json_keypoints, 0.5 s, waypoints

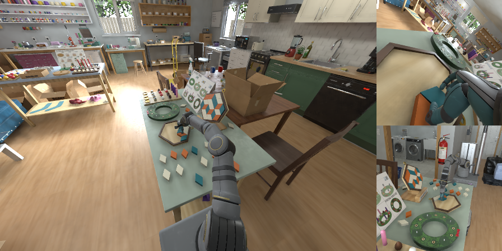R 698 -82 827, 0 4 -100, 100 0 0, 22, tips 14 15 91, 14 62 92, 5 38 54. Base. Camera 28 134 1449, 72 -30 -63, -38 -93 1
{"arm": {"points": [698.1, -86.2, 946.6, 677.6, -81.8, 826.7, 719.2, -81.8, 826.7], "thumb": [14.2, 15.4, 90.9], "index": [13.9, 61.6, 91.8], "middle": [5.4, 37.6, 54.4]}, "base": [0.0, 0.0, 0.000]}

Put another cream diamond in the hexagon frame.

{"arm": {"points": [692.3, -84.0, 966.6, 670.3, -79.7, 846.4, 717.2, -80.1, 847.0], "thumb": [13.2, 11.9, 90.8], "index": [12.9, 67.2, 91.7], "middle": [5.4, 36.6, 60.4]}, "base": [0.0, -0.1, 0.000]}
